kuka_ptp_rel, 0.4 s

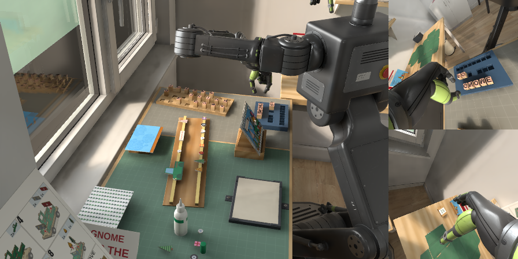R joints 105 54 -71 117 -100 97 -119, 448 -204 363, 0 0 -100, 100 0 0, 96, tips 15 -12 123, 21 106 124, 4 106 125, -13 107 122, -28 104 102. L joints 90 50 -108 114 116 -51 -61, 350 111 91, 0 0 -100, 33 94 0, 14, tips 15 -27 124, 15 -68 126, 7 -45 69, -10 -41 61, -22 -40 55. Torso joints 338. Base. Camera -885 923 853, 77 -33 -55, -39 -92 1

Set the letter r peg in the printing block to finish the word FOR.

R: PTP_REL {A1 -0.35, A2 0.22, A3 -0.16, A4 0.34, A5 -0.29, A6 -0.33, A7 0.14}
L: PTP_REL {A1 2.01, A2 8.37, A3 -0.94, A4 -5.66, A5 -2.08, A6 5.63, A7 11.57}
L: GRIP(15.8)
L: SET_index({index_x 0.0, index_y -0.9, index_z 0.0})
L: SET_middle({middle_x 0.1, middle_y 0.4, middle_z 1.4})
L: SET_ring({ring_x 0.1, ring_y 0.1, ring_z 2.6})
L: SET_little({little_x 0.3, little_y 0.1, little_z 2.7})
SET_torso({t1 3.1})
